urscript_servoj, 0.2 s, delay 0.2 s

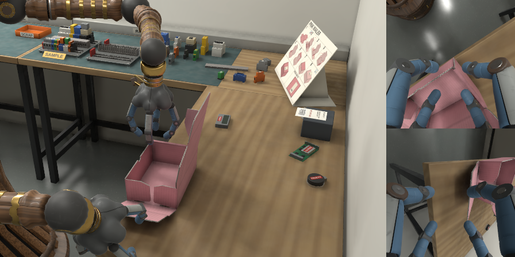R joints 57 69 -78 70 107 -83 -36, 773 -346 932, 3 67 -74, 70 52 50, 90, tips 0 -55 179, 55 0 179, 0 54 179, -55 0 179. L joints 31 88 -93 96 89 -89 -14, 693 82 970, -3 2 -100, -19 98 3, 67, tips 0 43 179, 44 0 179, 0 -44 179, -44 1 179. Torso joints 313. Base. Camera 1182 -1114 1707, -25 84 -49, 96 30 2
servoj([0.9913, 1.2094, -1.3700, 1.2240, 1.8750, -1.4520, -0.6294]) # right
rq_move(138) # right
set_thumb([0.000, -0.055, 0.179]) # right
set_index([0.055, 0.000, 0.179]) # right
set_middle([0.000, 0.054, 0.179]) # right
set_ring([-0.055, 0.000, 0.179]) # right
servoj([0.5365, 1.5421, -1.6186, 1.6724, 1.5535, -1.5576, -0.2471]) # left
rq_move(167) # left
set_thumb([0.000, 0.043, 0.179]) # left
set_index([0.044, 0.000, 0.179]) # left
set_middle([0.000, -0.044, 0.179]) # left
set_ring([-0.044, 0.001, 0.179]) # left
set_torso([0.313])
set_base([0.000, 0.000, 0.0000])

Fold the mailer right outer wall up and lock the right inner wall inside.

servoj([0.9910, 1.2047, -1.3707, 1.2226, 1.8712, -1.4504, -0.6325]) # right
rq_move(139) # right
servoj([0.5153, 1.5580, -1.6375, 1.6680, 1.5658, -1.5492, -0.3841]) # left
set_index([0.045, -0.001, 0.179]) # left
set_middle([-0.001, -0.044, 0.179]) # left
set_torso([0.317])
set_base([0.000, 0.000, 0.0002])
